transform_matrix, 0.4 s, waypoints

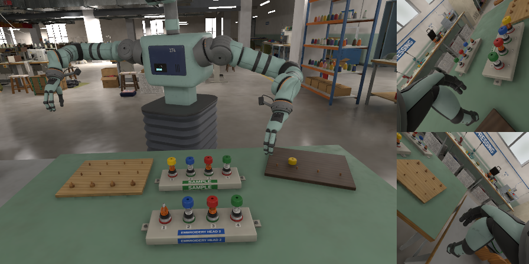R 429 -330 203, 0 -1 -100, 94 34 0, 50, tips 12 8 105, 20 71 106, 5 70 106. L 332 516 114, 1 -1 -100, -100 4 -1, 50, tips 12 -8 104, 20 -70 105, 5 -70 105. Base. Camera 1058 604 457, -84 -40 -37, -41 91 -3
right matrix: -0.345 0.939 0.001 0.429 0.939 0.345 -0.008 -0.330 -0.008 -0.002 -1.000 0.203; gripper: 0.050; thumb: 0.012 0.008 0.105; index: 0.020 0.071 0.106; middle: 0.005 0.070 0.106
left matrix: -0.040 -0.999 0.007 0.332 -0.999 0.040 -0.006 0.516 0.006 -0.008 -1.000 0.114; gripper: 0.050; thumb: 0.012 -0.008 0.104; index: 0.020 -0.070 0.105; middle: 0.005 -0.070 0.105
base: 0.000 0.000 0.000

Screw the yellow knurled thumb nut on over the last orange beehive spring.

right matrix: -0.344 0.939 0.001 0.429 0.939 0.344 -0.009 -0.330 -0.009 -0.002 -1.000 0.204; gripper: 0.051; middle: 0.005 0.071 0.105
left matrix: -0.077 -0.997 0.001 0.231 -0.997 0.077 0.002 0.579 -0.003 -0.001 -1.000 0.058; thumb: 0.013 -0.007 0.105; index: 0.020 -0.070 0.106
